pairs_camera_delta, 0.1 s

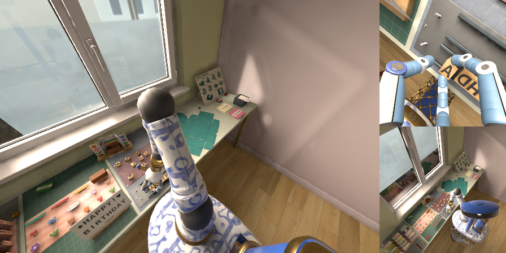R -216 341 701, -30 87 39, 62 -14 77, 32, tips 0 -24 146, 21 12 147, -21 12 147. Base. Head -46 44. Camera 1537, 0 -72 -69

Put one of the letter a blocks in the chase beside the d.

position x=+2 y=+3 z=+7 grip=-15 index index_x=-5 index_y=-1 index_z=-1 middle middle_x=+6 middle_y=-1 middle_z=-2 | base forward=+0 left=+0 turn_left=+0.0
